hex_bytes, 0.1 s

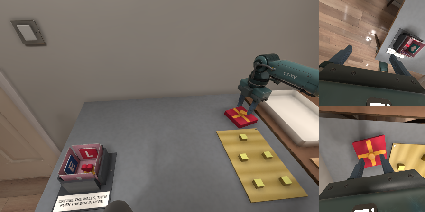R 379 437 505, 0 100 -1, 36 -1 -93, 46. L -449 269 186, 1 100 -1, 97 0 24, 110. Base. Camera 1303, 0 65 76, 100 0 0

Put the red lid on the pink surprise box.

800800800800800800959800800800800800800000800800800
